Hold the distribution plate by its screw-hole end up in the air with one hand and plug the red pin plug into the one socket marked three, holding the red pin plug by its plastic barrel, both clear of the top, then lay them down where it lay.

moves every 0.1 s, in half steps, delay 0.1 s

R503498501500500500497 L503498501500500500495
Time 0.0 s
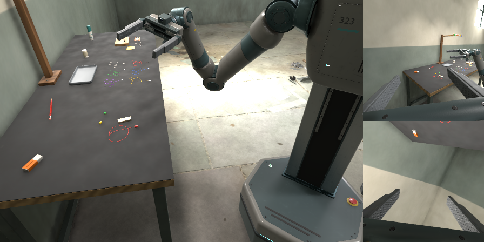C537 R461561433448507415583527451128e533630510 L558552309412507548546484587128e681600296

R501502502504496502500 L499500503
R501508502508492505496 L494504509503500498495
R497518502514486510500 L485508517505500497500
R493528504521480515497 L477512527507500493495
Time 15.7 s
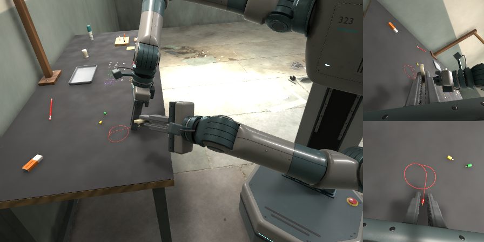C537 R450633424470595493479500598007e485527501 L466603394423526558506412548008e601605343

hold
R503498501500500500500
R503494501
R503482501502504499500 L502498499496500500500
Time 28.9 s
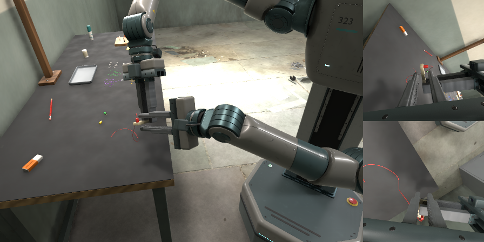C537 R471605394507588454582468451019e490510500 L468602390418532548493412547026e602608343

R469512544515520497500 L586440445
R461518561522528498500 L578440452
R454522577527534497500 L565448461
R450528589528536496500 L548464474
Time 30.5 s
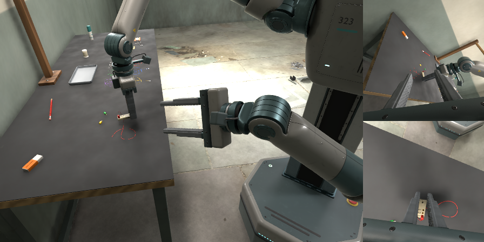C537 R448630437500600500534500406019e488505486 L485590379419532549494412547060e613608329

hold
hold
hold
hold
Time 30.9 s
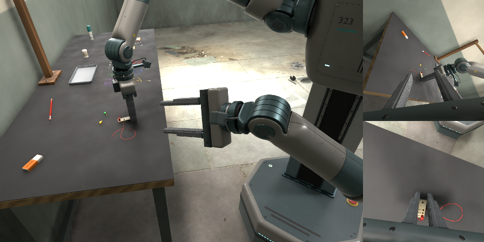C537 R447634438500600500533500406019e487506485 L485590379419532549494412547060e613608329

R503498501500500500517
hold
hold
hold
R504488502
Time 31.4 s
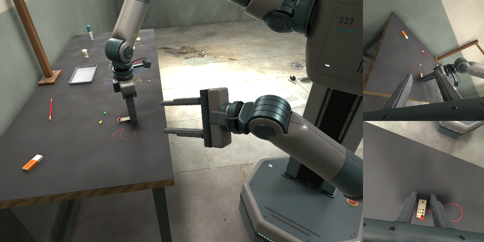C537 R447634438500600500533500406036e487507485 L485590379419532549494412547060e613608329

R508472502
R515446505498500504500
R522422505499500510500
R527408504496500519500
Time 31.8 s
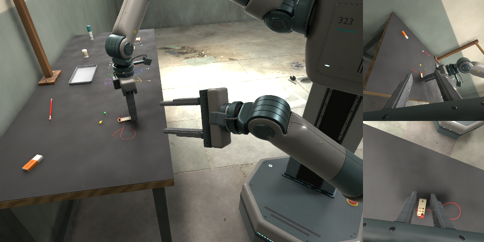C537 R448629438500600500533500406036e488505487 L485590379419532549494412547060e613608329

R529406505496500531500
R530410507494500539500e572386490
R530416507494500542500e574390486
R528426506493500538500e565414494
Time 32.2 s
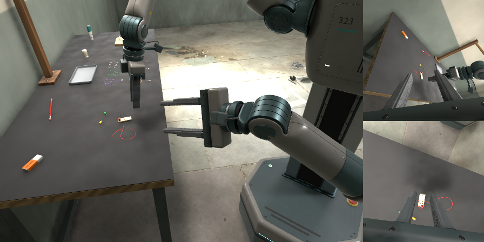C537 R452616439483599497533503406036e497489488 L485590379419532549494412547060e613608329

R524440504493500530500e549442506
R518458503494500520500
hold
hold
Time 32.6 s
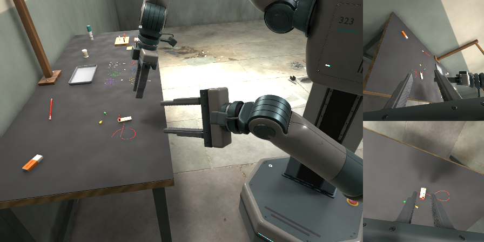C537 R455607439467594494532505406036e506477488 L485590379419532549494412547060e613608330

hold
hold
hold
hold
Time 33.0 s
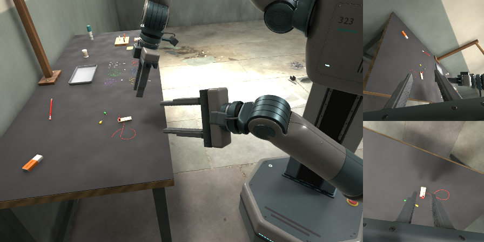C537 R455606439466594494532505406036e507476489 L485590379419532549494412547060e613608330

hold
hold
hold
hold
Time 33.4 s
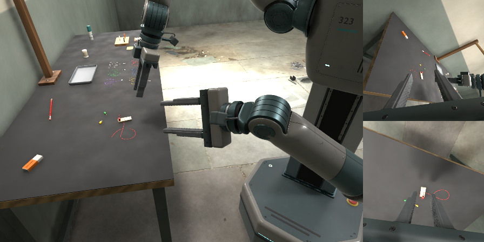C537 R456606439467594494532505406036e507476489 L485590379419532549494412547060e613608330

done
